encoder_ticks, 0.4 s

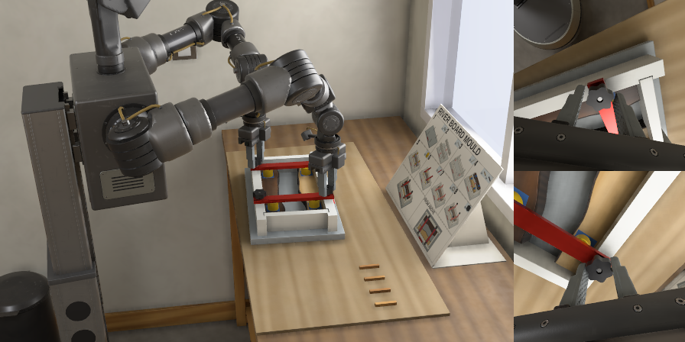R joints 106 -6 -130 75 -53 25 -131, 579 -28 988, 1 0 -100, 82 57 0, 33. L joints 103 29 -115 122 -68 0 134, 441 206 987, 0 0 -100, 71 70 0, 42. Torso joints 811. Base. Camera -15 -1609 1904, 22 86 -45, 96 -26 -4
3252,1980,567,2896,1449,2336,552,33,3216,2382,738,3431,1271,2044,3575,42,811,0,0,2048

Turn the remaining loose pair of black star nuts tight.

3251,1980,569,2893,1446,2337,561,0,3217,2382,738,3431,1271,2045,3564,0,811,0,0,2048
